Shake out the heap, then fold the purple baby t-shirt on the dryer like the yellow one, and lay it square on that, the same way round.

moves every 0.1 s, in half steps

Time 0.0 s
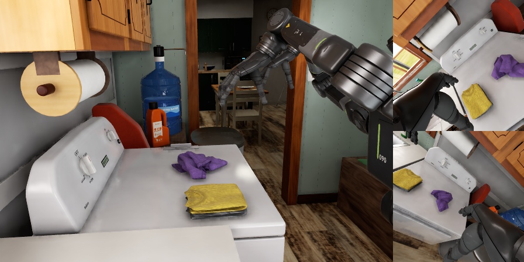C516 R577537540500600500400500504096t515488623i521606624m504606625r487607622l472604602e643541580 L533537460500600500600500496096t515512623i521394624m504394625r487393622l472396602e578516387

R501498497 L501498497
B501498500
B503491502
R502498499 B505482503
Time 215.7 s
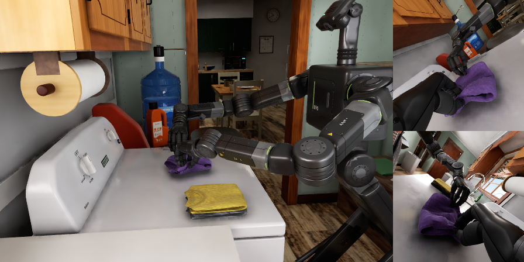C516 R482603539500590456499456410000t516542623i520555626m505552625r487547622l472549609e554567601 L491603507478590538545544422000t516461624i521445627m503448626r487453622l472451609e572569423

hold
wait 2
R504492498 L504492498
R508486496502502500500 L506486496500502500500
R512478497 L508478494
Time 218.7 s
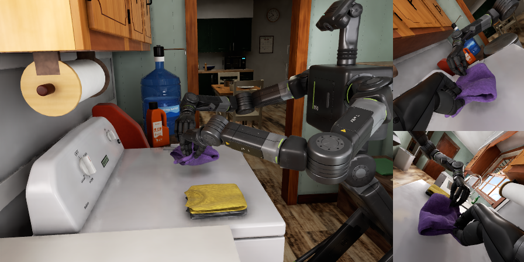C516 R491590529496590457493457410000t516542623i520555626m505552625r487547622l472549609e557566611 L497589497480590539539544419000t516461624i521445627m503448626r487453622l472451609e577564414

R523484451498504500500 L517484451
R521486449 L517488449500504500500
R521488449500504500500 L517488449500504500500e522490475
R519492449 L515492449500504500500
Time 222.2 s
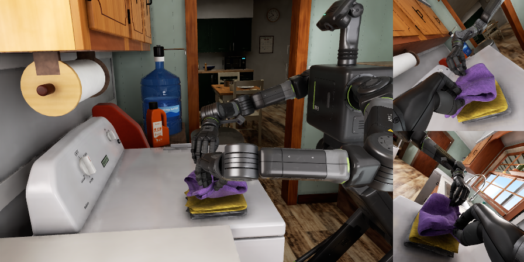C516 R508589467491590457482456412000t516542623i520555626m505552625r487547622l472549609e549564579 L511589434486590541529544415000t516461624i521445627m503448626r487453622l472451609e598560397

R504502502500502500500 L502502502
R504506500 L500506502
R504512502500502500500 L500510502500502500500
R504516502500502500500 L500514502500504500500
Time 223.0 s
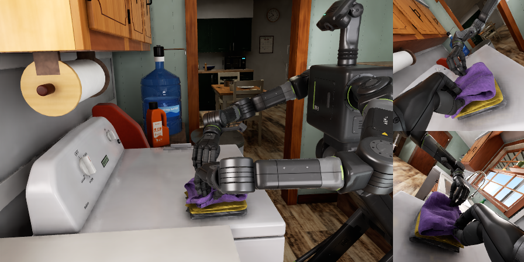C516 R509596467490590457479456412000t516542623i520555626m505552625r487547622l472549609e550568579 L510596434487590542526544414000t516461624i521445627m503448626r487453622l472451609e596562399

R502522502 L502520500
R502520504 L502520500
R502518504 L502520500
R502516504 L502518500e496500502
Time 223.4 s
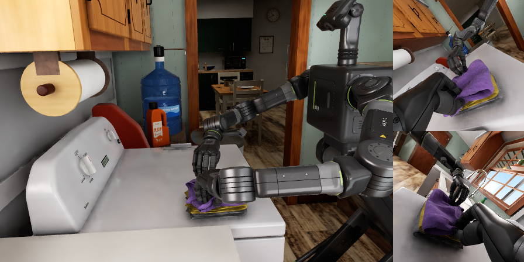C516 R509601467490590457479456413000t516542623i520555626m505552625r487547622l472549609e551570579 L510601433487590542526544414000t516461624i521445627m503448626r487453622l472451609e595564400

R502514504 L502512500
R502510504 L500508500
Re498496500
hold
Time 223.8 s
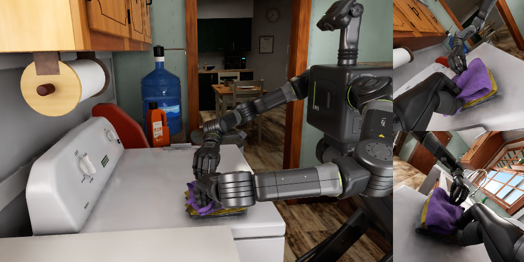C516 R509603467490590457479456413000t516542623i520555626m505552625r487547622l472549609e552571579 L510603433487590542526544414000t516461624i521445627m503448626r487453622l472451609e595564400

hold
R504500502
hold
Rt504531483i499478490 Lt504465481i498524489
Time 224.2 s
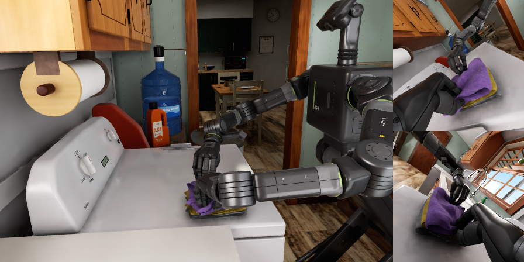C516 R509603467490590458479456413000t516542623i520555626m505552625r487547622l472549609e552571579 L510603433487590542526544414000t516461624i521445627m503448626r487453622l472451609e595564400

R502498504502500500500t502520490i500487494m500497497r499506501l499506501 L504498500496500500500t502476488i499515493m502504496r500494501l499495501
R502496506506500498500t500498499i500504499m499509500r500514501l498515502 L504498498494500500500t500498497i500497498m501491499r500486501l498487501
R502496506508500498500t499482501i500515499m500518500r499521500l500521501 L504496496494500498500t499514500i500486500m501488499r499476502l499481501
R504496506506500498500t498479502i499516500m500517501r500515500l501515500 L502496498494500498500t498518501i499484499m501484500r500484500l501482499
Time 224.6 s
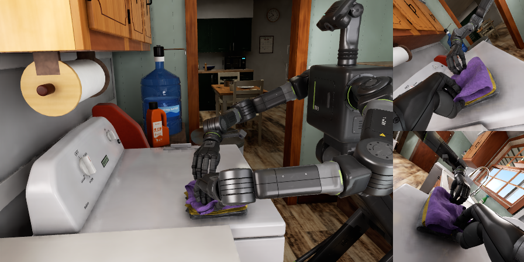C516 R509603468491592461479460411017t516533624i521564625m504565625r487564622l471567611e551569579 L511603432488591539527541413016t516468623i521436626m504438625r487434623l471435610e595564399

R504496506506500498500i500514500r501509499l501506499 L502496498492500498500t499517501i499486499m500487500r501492499
R504496508506500498500t500494500i500506500m500503500r501505500l501505499 L504496498492500500500t500507500i500495499m500493500r501497498l501494499
R504496506506500498500i500501500 L504494498492500500500t500501500m500498500
R504496506506500498500i500499500r500502500 L504494498494500498500i500502500r500498500
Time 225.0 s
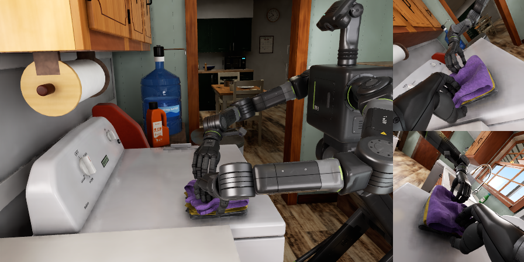C516 R509603470492594465478465409035t515522624i521572625m504571625r488571622l472573609e550567579 L511603431489594534527535410036t515479624i521428625m504428625r488429621l472426609e595562399

R504496506508500498500 L502496498494500498500
R504496506508500500500i500499500 L502498496492500498500
R504494506506500498500 L504496496492500498500
R504496506506500498500 L504494498494500500500
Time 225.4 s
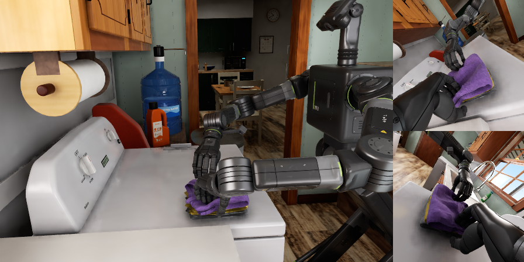C516 R510603471493595471478470407034t515522624i521572625m504571625r488572622l472574609e549565579 L511603430491595529528530409035t515478624i521429625m504428625r488428622l472426609e595561399

L504496500496500500500
hold
hold
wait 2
R502490504 L502490502
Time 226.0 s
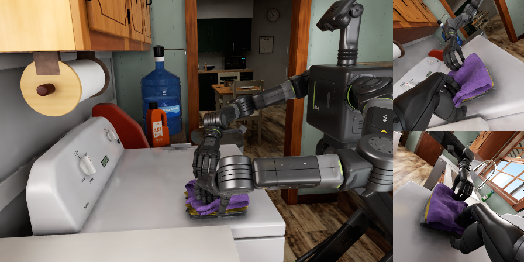C516 R510603471493596472478471407034t515522624i521572625m504571625r488572622l472574609e549564578 L511603429491596528528529409035t515478624i521429625m504428625r488428622l472426609e595561398

R502482504 L502480502
R502472504 L502472500
R504468504 L502468498
R504462508 L504462496
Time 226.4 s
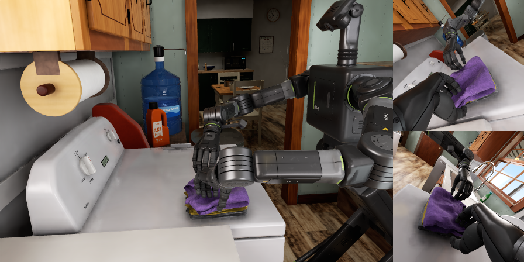C516 R510597471493596472477471407034t515522624i521571625m504571625r488572622l472574609e549562579 L511597429491596528528529409035t515478624i521429625m504428625r488428622l472426609e595559398

R505460510502500500500 L504460496498502500500
R505460514 L507460490
R507462518502500498500 L509462487496500500500
R509466523504500498500 L511466483
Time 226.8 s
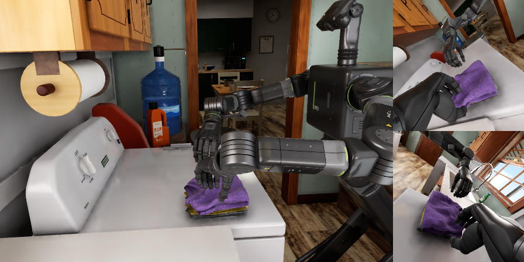C516 R510589475494596473477473407034t515522624i521571625m504571625r488572622l472574609e547558582 L513589426492596526528527408034t515478624i521429625m504428625r488428622l472426609e596556397

R511470523 L511470483498500498500
R509478521502500500500e497482516 L509478485498500498500
R507484518 L507484488
L504490494
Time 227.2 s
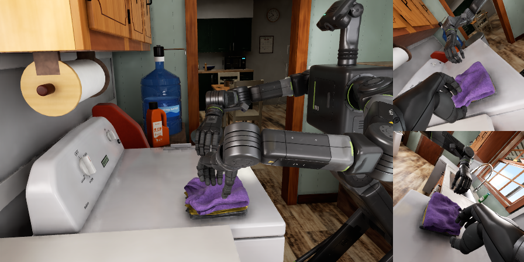C516 R512586478494597475477474406034t515522624i521571625m504571625r488572622l472574609e547554586 L514586422493597525528526408034t515478624i521429625m504428625r488428622l472426609e596554396

hold
hold
hold
Lt504498501i500495501m500500501
Lt528484498i501479500m500489503r499495501l500499500
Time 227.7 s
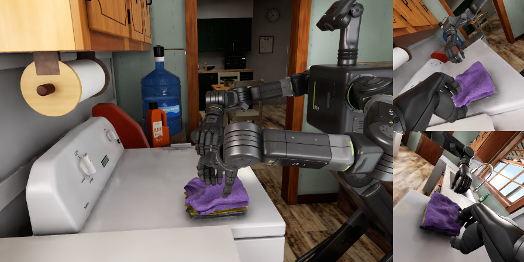C516 R512586478494597475477474406034t515522624i521571625m504571625r488572622l472574609e547554586 L514585422493596525528526408035t519477625i521425626m504427626r488428622l472426609e596554396

Lt548464485i504451490m500458501r498475501l497490499
Lt545447468i505445480m500438490r497453495l492473494
Lt518441457i504458478m500443480r496443481l490461483
Lt493453464i502481486m500463477r497457476l492466479
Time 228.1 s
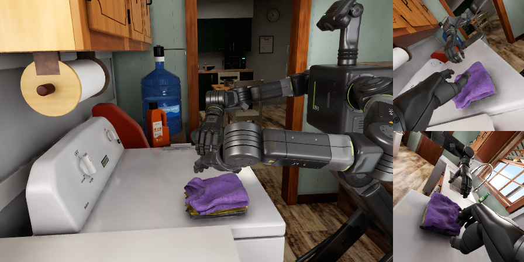C516 R512586478494597475477474406034t515522624i521571625m504571625r488572622l472574609e547554586 L514585422493596525528526408042t571423594i526368608m504365618r484379617l464398602e596554396

Li501492492r498478482l496482485
Lt491490492i501494493m500492492r499491491l499492491
Lt495496497l499496496
Rt504502501i500504501m500501500 Li500497497l500498499
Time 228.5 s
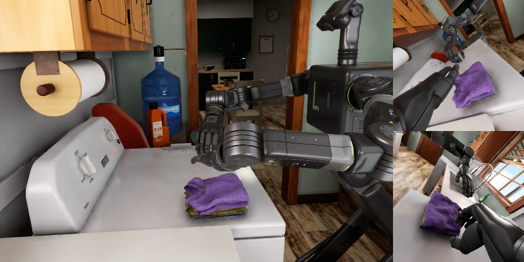C516 R512586478494597475477474406034t515522624i521572625m504571625r488572622l472574609e547554586 L514585422493596525528526408029t557396573i527357597m504347602r482356598l460377585e596554396

Rt528515498i502524500m500513503r500505501l500501500 Lt498499500l500499500
Rt547536485i503546491m499541502r498525501l497508499 Lt499500502
Rt545553468i505555479m500558492r497547495l493521496
Rt518560457i504542476m500558478r496557481l490536487
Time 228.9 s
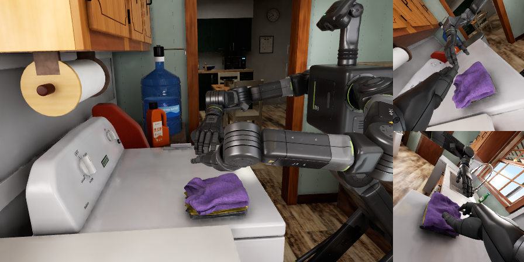C516 R512586478494597475477474406044t569566602i525626612m504624624r485610621l467590607e547554586 L514585422493596525528526408029t556396575i527357597m504347602r482355598l460377585e596554396

Rt492548462i503524481m501535481r497540480l492534482
Rt485527480i501510490m501514489l495524482 Lt501500500
Rt493508494i500505495m500509491r499510491l498512488
Rt495502500r500507493l499506494 Lt499500500
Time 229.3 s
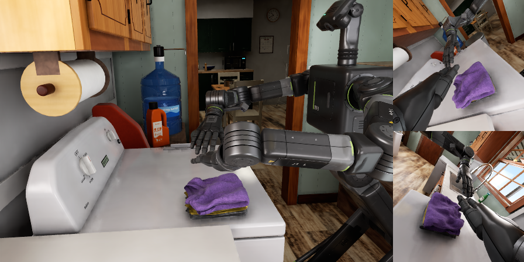C516 R512586478494597475477474406029t559603574i527643597m504651605r482643600l460621587e547554586 L514585422493596525528526408030t557397575i527357597m504347602r482355598l460377585e596554396

R506500502i500501499 L508500502t497499500
R514504503498498500500m500501499r500501498 L516504505502500502500
R524510501496496500500l500501499 L528510506504502502500t499499500
R534516502492494502500l500501498 L536516508506502502500t501500500
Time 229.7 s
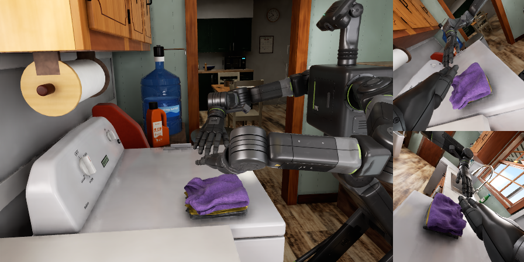C516 R515587478494596473479472406030t555603575i527643597m504653602r483644597l460624585e547556587 L518587423492596527527528408029t555396575i527357597m504347602r482355598l460377585e600554394

R540524500490494501500 L540522508508502502500e539502484
R540530502490494501500 L542530509510504503500t501500500e539504486
R536534502490494501500l500501499 L542534509510504503500t502500500e537506488
R534538502490492501500 L538536508510504503500t499500500e533510492
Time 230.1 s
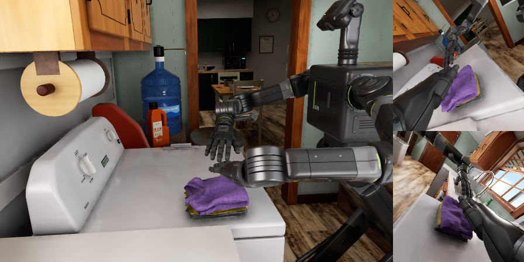C516 R523594478494594465484465408030t555603575i527643597m504653602r482645597l461623586e550563591 L526594425490594534524535409030t556396575i527357597m504347602r482355598l460377585e608555391

R530538502490492503500 L532536506510502503500t499500500e524508493
R526538502490492503500l499501498 L526538506510502503500
R520540503492494502500 L520542503508502502500
R516542503494496500500 L516542501506502500500
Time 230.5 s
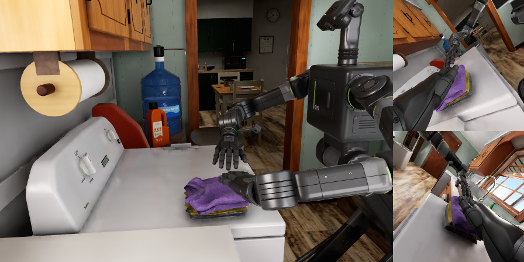C516 R528603478495591459489459409030t555603575i527643597m504653602r482645597l460622586e553570594 L531603425489591540522541412029t555396575i527357597m504347602r482355598l460377585e613557390

R512546503l500501499 L512546503504502500500
R508548502 L510548503
R506546502 L506546502
R504544502l500502498 L504542502
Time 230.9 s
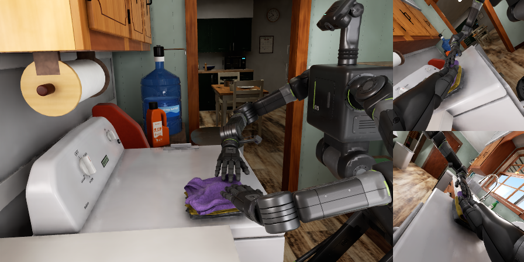C516 R529613478495591459489458410030t555603575i527643597m504653602r482645597l460623585e556576594 L532614425490590541521543412029t555396575i527357597m504347602r482355598l460377585e613562392

R502534502 L502532502
R500526502e502508496 L502524502
R502516502e500502498 L502514502
L502506502
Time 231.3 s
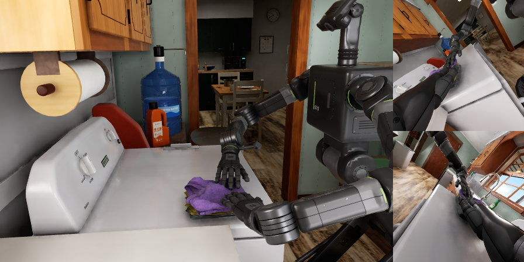C516 R529619478495591458489458410030t555603575i527643597m504654602r482645597l460624585e557579593 L532618425490590541521543412030t555396575i527357597m504347602r482355597l460377585e612565393

hold
Rr500500501 Lm501500500
hold
R500500502 L502500502
